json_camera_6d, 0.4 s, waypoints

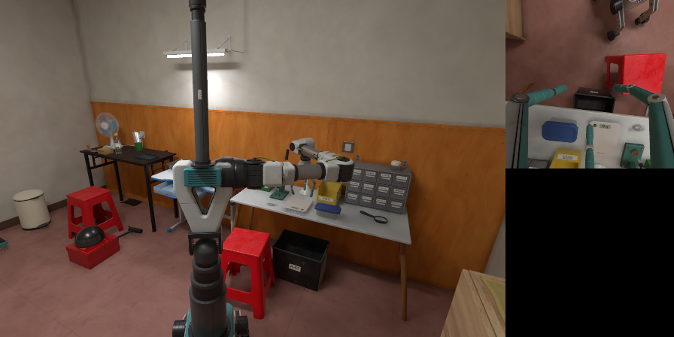R 302 143 1544, -1 95 32, -64 -25 72, 104, tips 0 -58 200, 51 29 199, -51 29 200. Base. Camera 933, 1 -95 -32
{"arm": {"position": [0.302, 0.143, 1.544], "rotation": [-0.765, 0.199, -0.612, -0.643, -0.246, 0.725], "gripper": 0.104, "thumb": [0.000, -0.058, 0.200], "index": [0.051, 0.029, 0.199], "middle": [-0.051, 0.029, 0.200]}, "base": [0.000, 0.000, 0.000]}

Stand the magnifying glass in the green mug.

{"arm": {"position": [0.303, 0.143, 1.544], "rotation": [-0.766, 0.198, -0.612, -0.643, -0.246, 0.725], "gripper": 0.104, "thumb": [0.000, -0.059, 0.200], "index": [0.051, 0.030, 0.199], "middle": [-0.051, 0.029, 0.200]}, "base": [0.002, -0.040, 0.002]}
